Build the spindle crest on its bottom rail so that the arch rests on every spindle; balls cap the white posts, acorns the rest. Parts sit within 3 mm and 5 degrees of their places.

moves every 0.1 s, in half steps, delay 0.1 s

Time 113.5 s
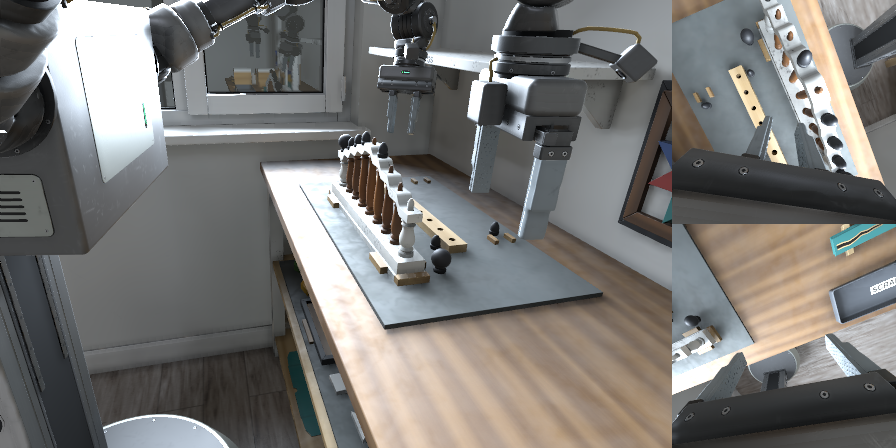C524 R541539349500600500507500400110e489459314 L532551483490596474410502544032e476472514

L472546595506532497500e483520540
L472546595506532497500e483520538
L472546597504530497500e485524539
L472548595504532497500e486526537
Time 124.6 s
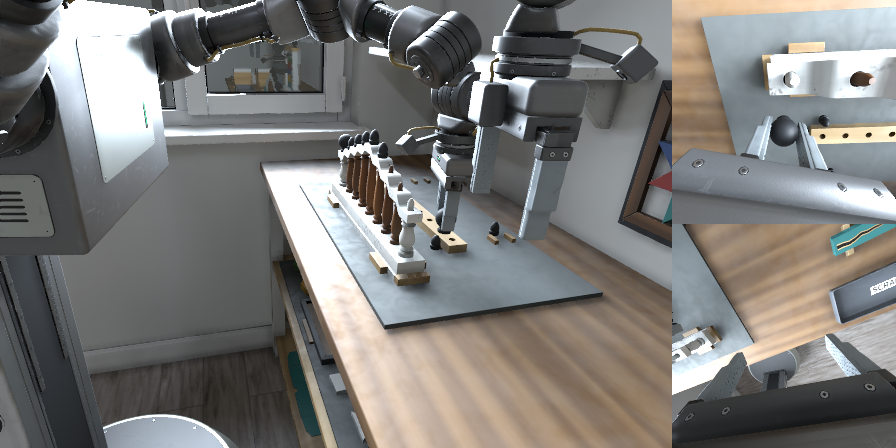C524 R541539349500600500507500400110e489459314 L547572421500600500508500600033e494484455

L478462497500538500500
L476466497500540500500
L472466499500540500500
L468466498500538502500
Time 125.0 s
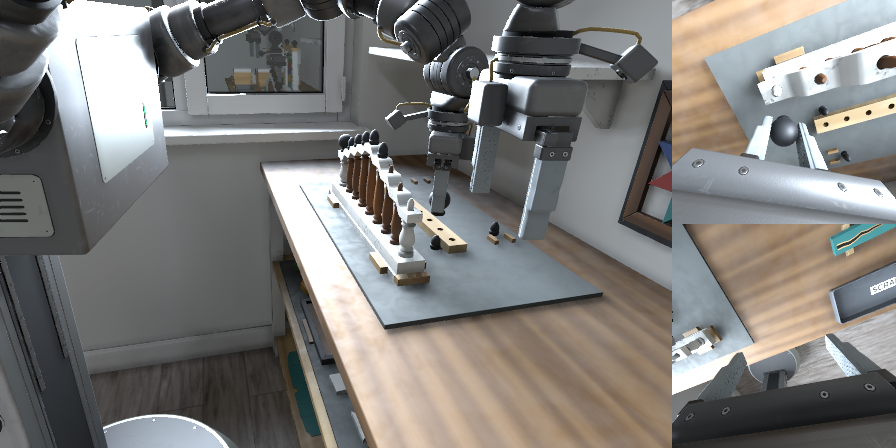C524 R541539349500600500507500400110e489459314 L543564420501600500536500593033e491475457

L466466498500538502500
L466470496500538500500
L468476496500536500500
L472488499500532500500
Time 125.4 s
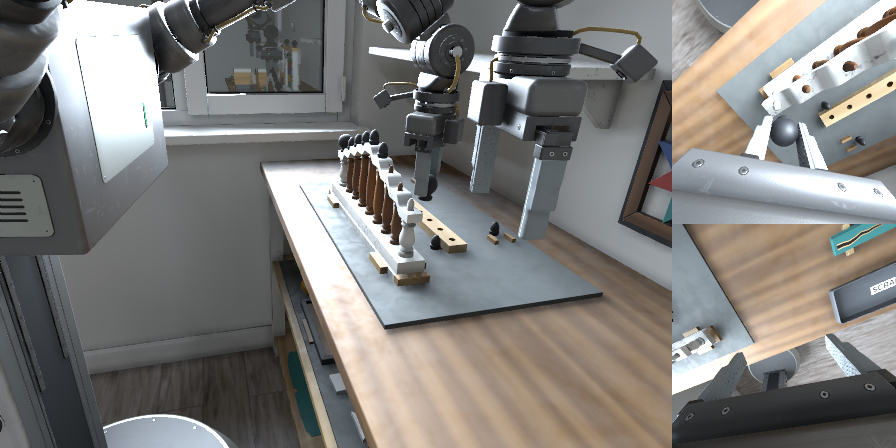C524 R541539349500600500507500400110e489459314 L536558419500600500560500580033e488468460

L476502499500524500500
L486508498500514500500
hold
L500500500
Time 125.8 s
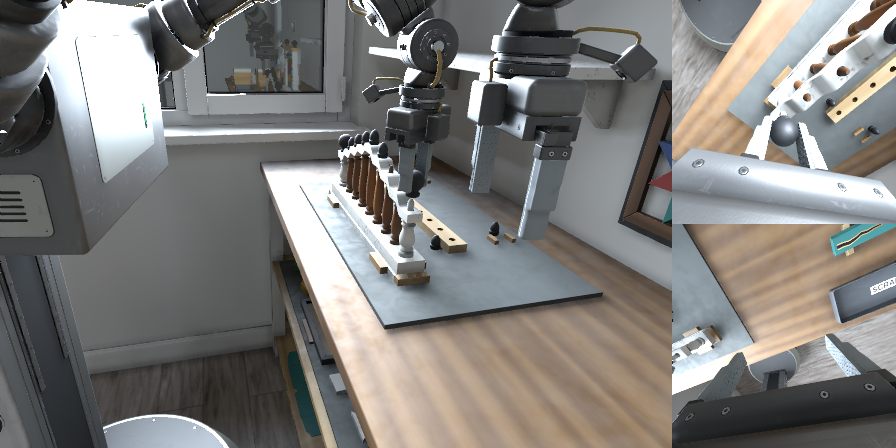C524 R541539349500600500507500400110e489459314 L532558419500600500571500570033e487466461

hold
L500502500
L500512500
L500522500
L500528500
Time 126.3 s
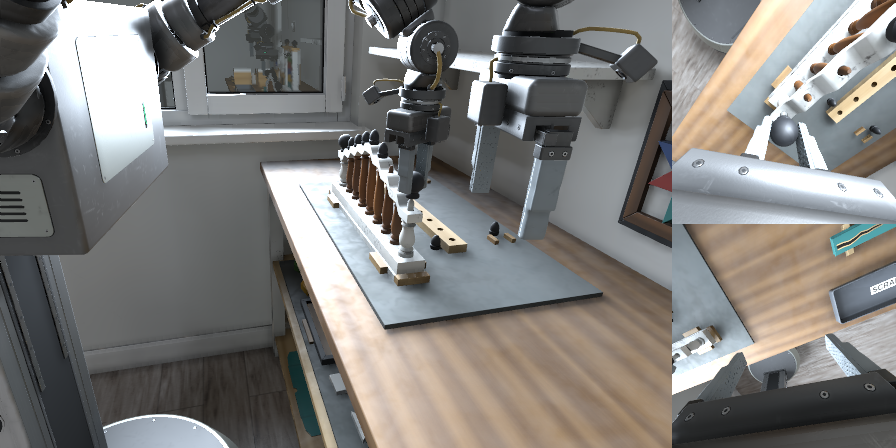C524 R541539349500600500507500400110e489459314 L532559419500600500571500570033e488468461

L500528500
L500518500
hold
hold
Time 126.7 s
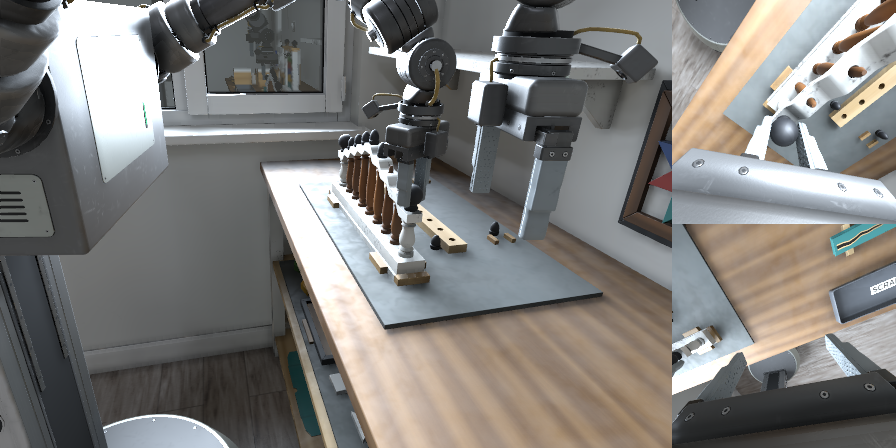C524 R541539349500600500507500400110e489459314 L532564419500600500571500570033e489470461

hold
L500502500500500500519
hold
hold
hold
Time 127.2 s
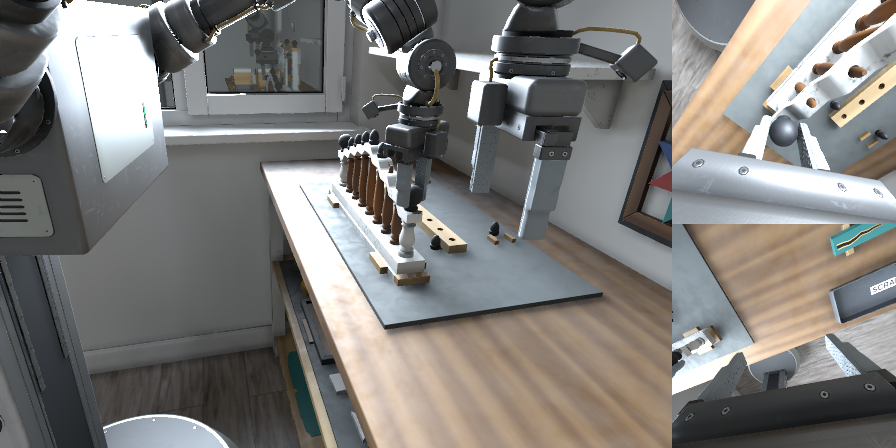C524 R541539349500600500507500400110e489459314 L532564419500600500571500570052e489470461

hold
hold
L500484500
L500452500
L502422502498496498500
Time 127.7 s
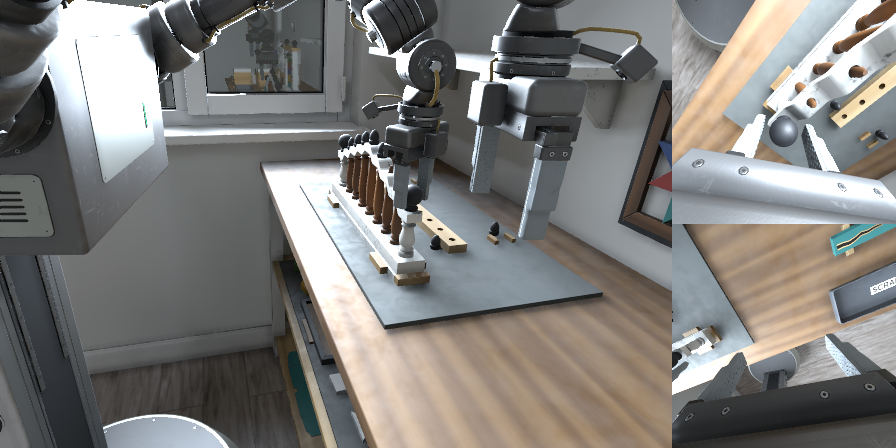C524 R541539349500600500507500400110e489459314 L532562419500600500571500570052e488468461

L507410509495490491500
L518428520494482485500
L532480538490476481500e492486553
L546528554489472476480
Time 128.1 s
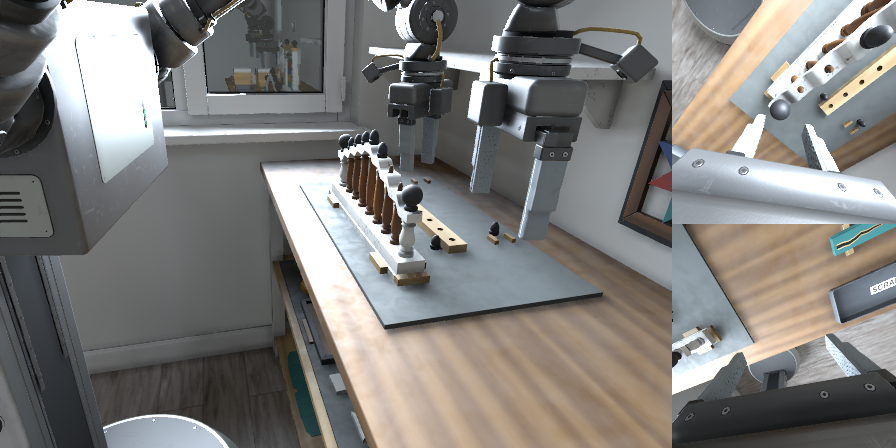C524 R540539349500600500507500400110e489459314 L535547423510599496562497578052e484460468

L557556565489472475500
L560566572489472476500
L558568571489472476500
L558566571491472475500
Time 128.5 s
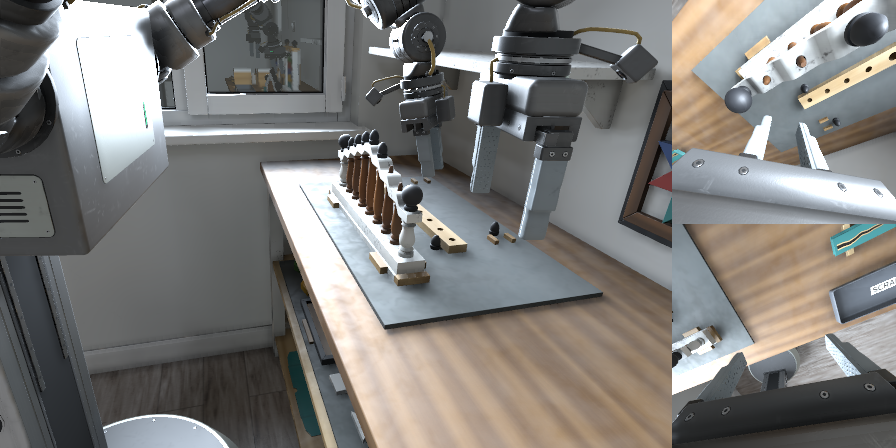C524 R541539349500600500507500400110e489459314 L546558436526596493547494588032e487469484

L560566574491472475500
L566564570489472475500e516578566
L573562565489472475500e517594562
L584556558489472475500e517592542
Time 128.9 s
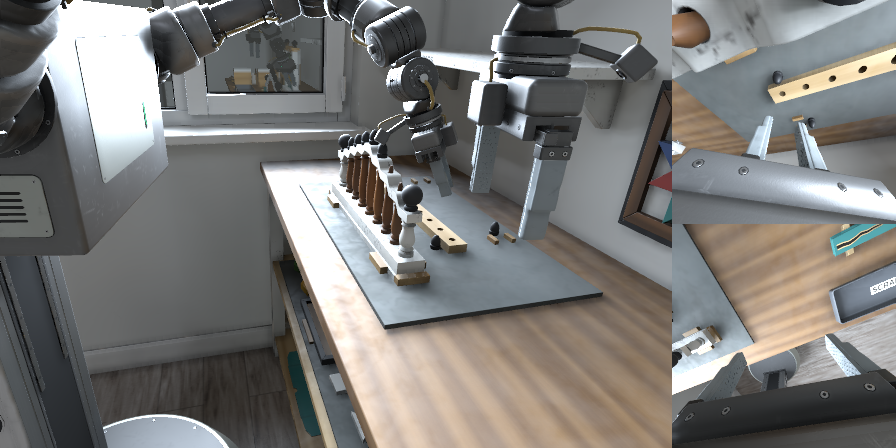C524 R541539349500600500507500400110e489459314 L560573452546589494524494597032e490485497

L595548548489472475500
L600538536489472475500
L590530525493476477500
L571520517494482483500
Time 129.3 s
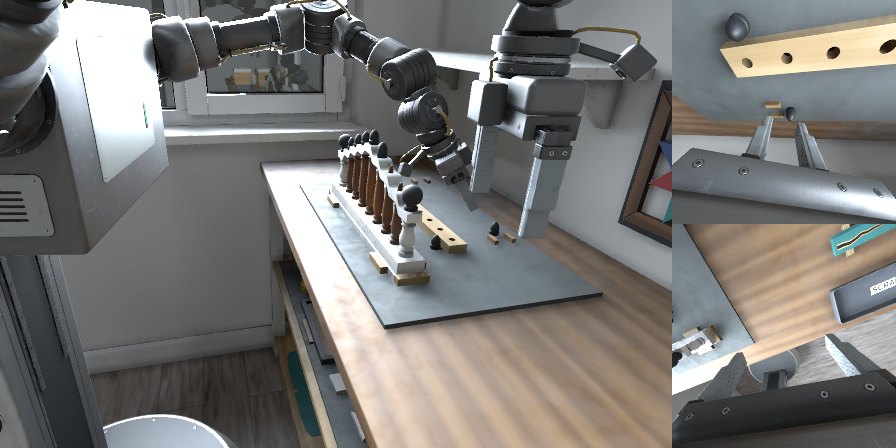C524 R541539349500600500507500400110e489459314 L579582461561579498504499600032e494500498

L539508509
L512500501498498496500
hold
hold
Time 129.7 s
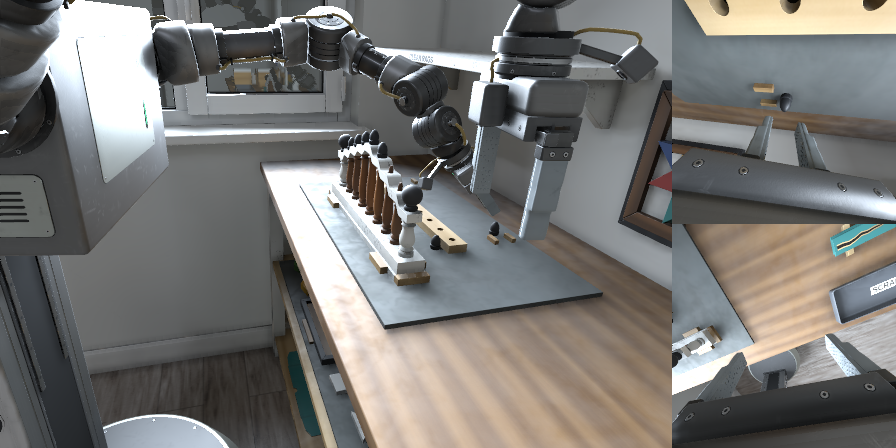C524 R541539349500600500507500400110e489459314 L584583462564577500500500600032e495503496

L508520499
L516540500
L518552498
L518544500
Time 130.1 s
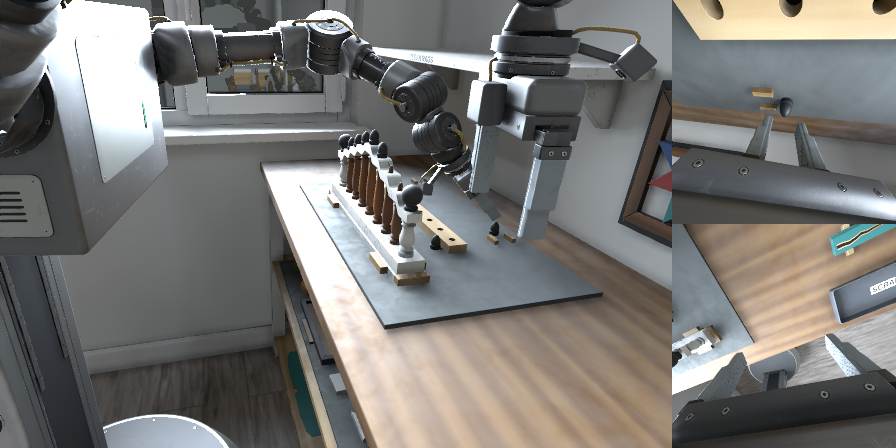C524 R541539349500600500507500400110e489459314 L586588462564577500500500600032e496508494

L510528499
hold
hold
L498500500500500500468
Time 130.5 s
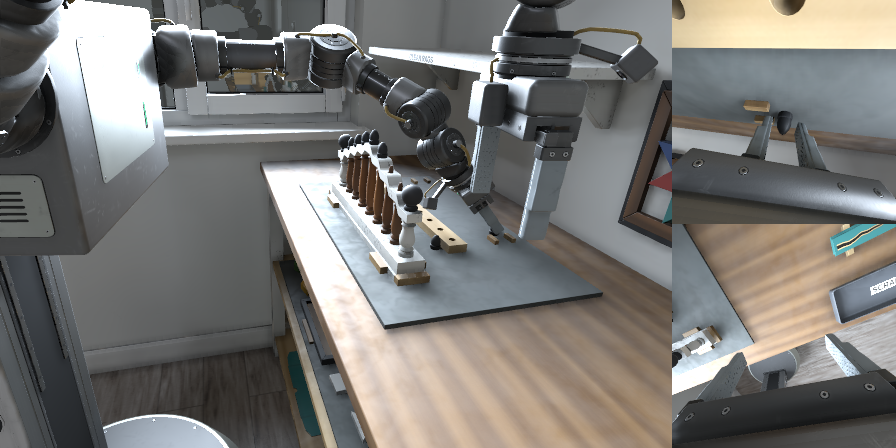C524 R541539349500600500507500400110e489459314 L588593462564577500500500600032e497511492

hold
L500500500
hold
L498494500
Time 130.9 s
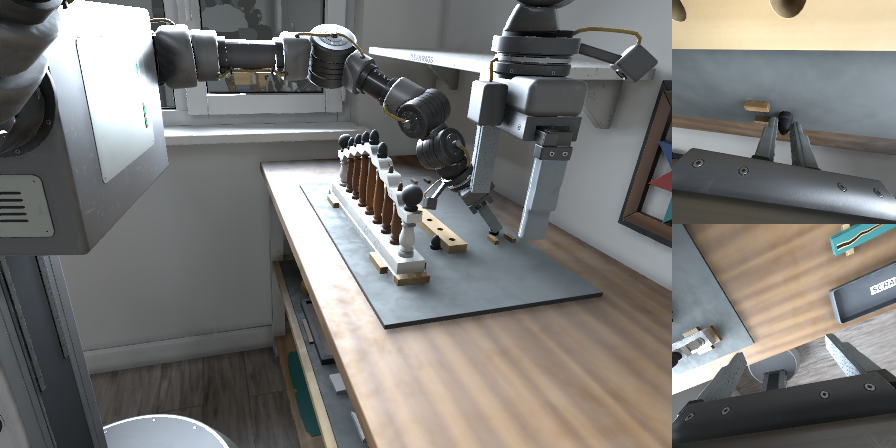C524 R541539349500600500507500400110e489459314 L588593462564577500500500600019e497511492

L494464499
L486432496e492444513
L461414487
L432420478
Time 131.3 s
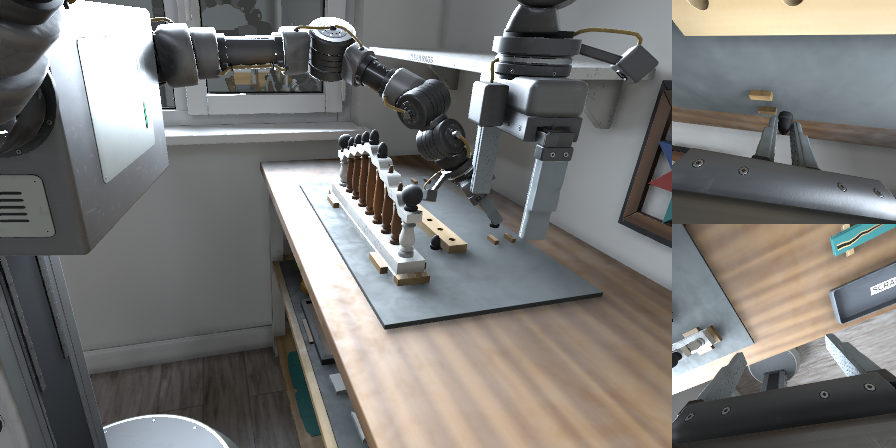C524 R541539349500600500507500400110e489459314 L586584462564576500500500600019e495502495

L417426474
L413432473
L413434473
L411434471e475432509
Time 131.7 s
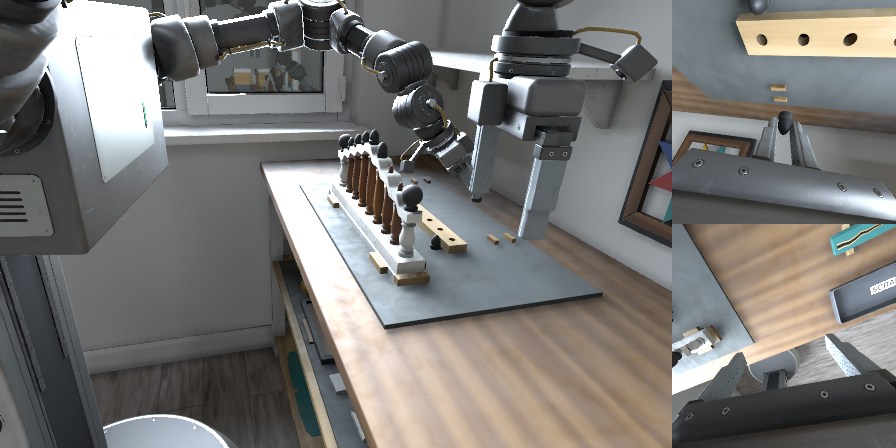C524 R541539349500600500507500400110e489459314 L567567455565576499500500600019e490489502

L411434471
L409434471
L409436471
L409440473
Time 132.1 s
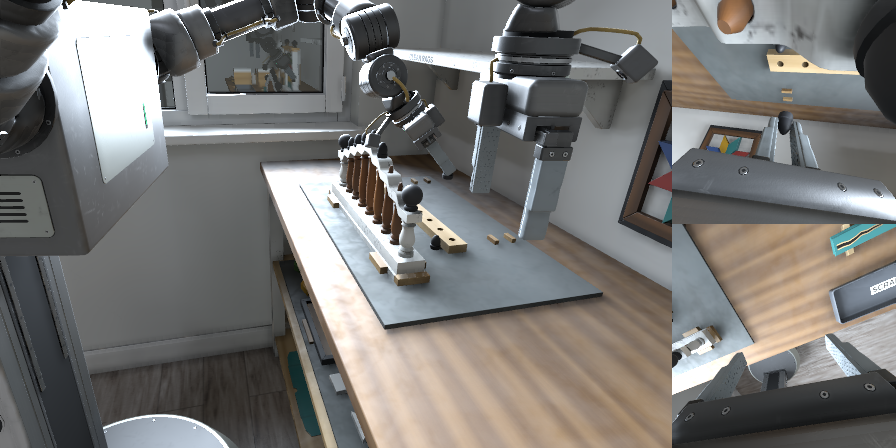C524 R541539349500600500507500400110e489459314 L551556450565576499500500600019e484475501

L405448470e473432475
L403464472
L420494478
L443520485
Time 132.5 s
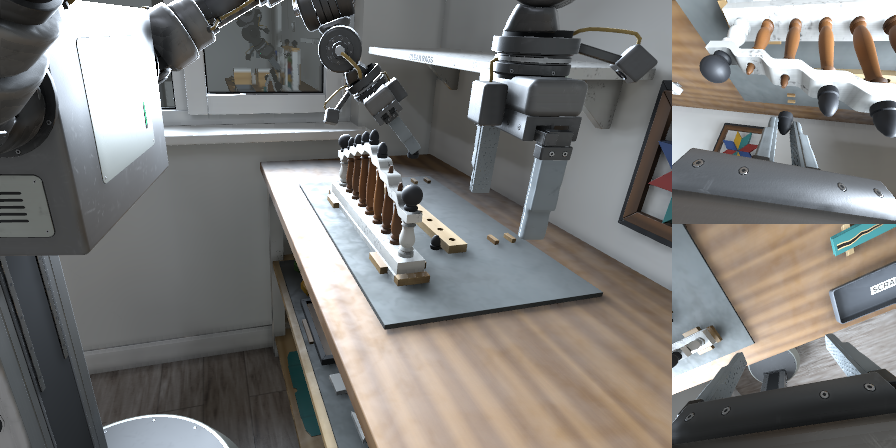C524 R540539349500600500507500400110e489459314 L532546444565576499501500600019e480464496

L473524493
hold
hold
hold
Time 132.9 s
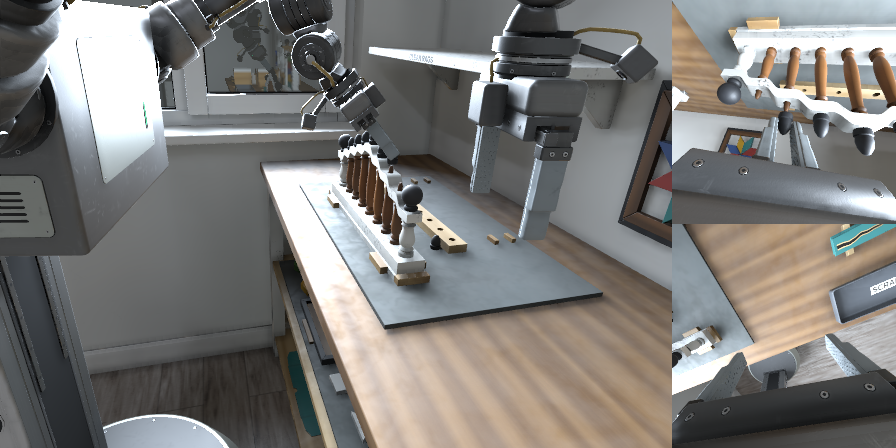C524 R541539349500600500507500400110e489459314 L527550442564577500500500600018e481464494

hold
hold
L500510498
L498520498
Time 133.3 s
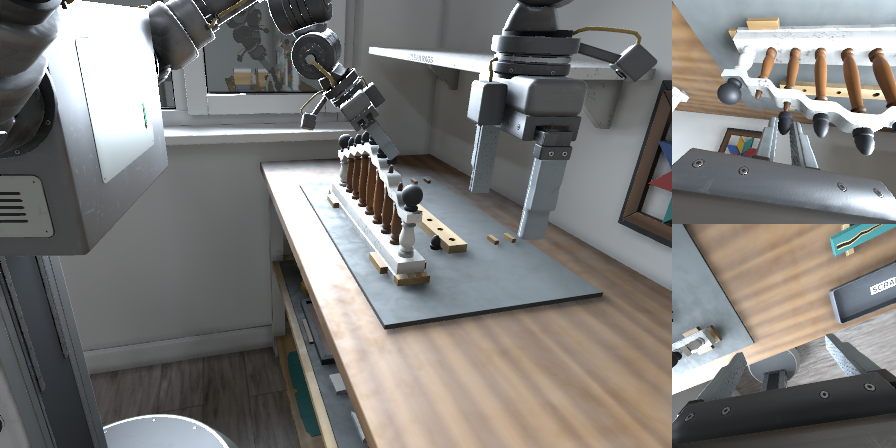C524 R541539349500600500507500400110e489459314 L527550442564577500500500600018e482465493

L498524498
L498522500
L498514500
hold
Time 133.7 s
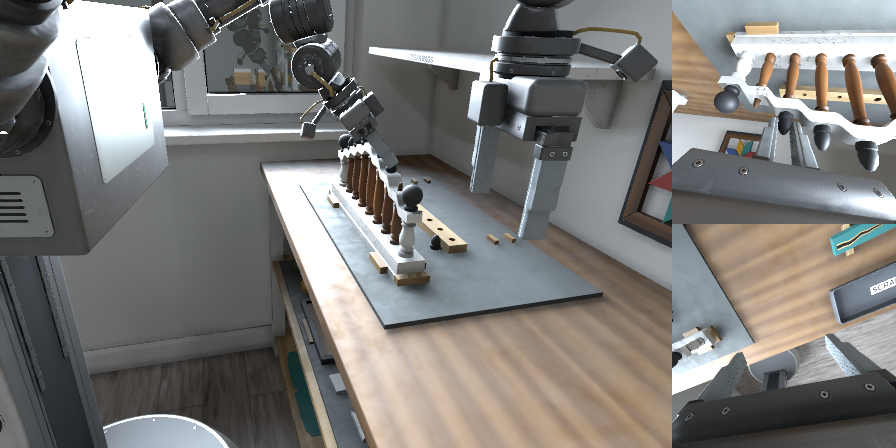C524 R541539349500600500507500400110e489459314 L526554442565576500500500600018e484467492

L500506500
hold
L500506500500500502511
hold
